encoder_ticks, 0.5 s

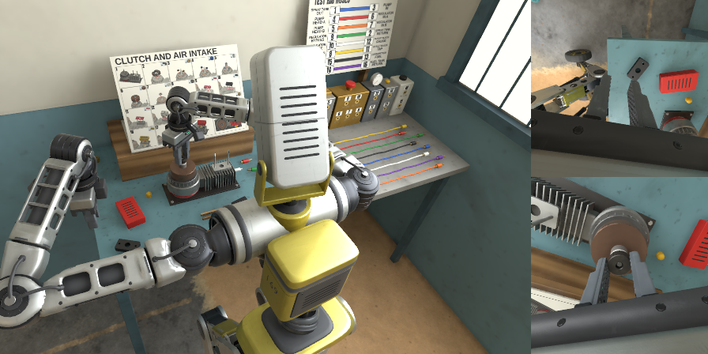R joints 96 -8 -86 55 -87 96 31, 488 84 911, -1 1 -100, -53 85 1, 27. L joints 113 90 -85 124 -73 114 -67, 285 375 977, 0 0 -100, 97 -26 -1, 23. Torso joints 303. Base. Camera -381 362 1696, 60 -42 -68, -49 -87 10
3139,1959,1069,2668,1063,3139,2396,27,3336,3072,1086,3462,1219,3341,1284,23,303,0,0,2048

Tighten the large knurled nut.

3146,1962,1055,2676,1074,3127,3144,0,3336,3071,1086,3462,1219,3341,1284,23,303,0,0,2048
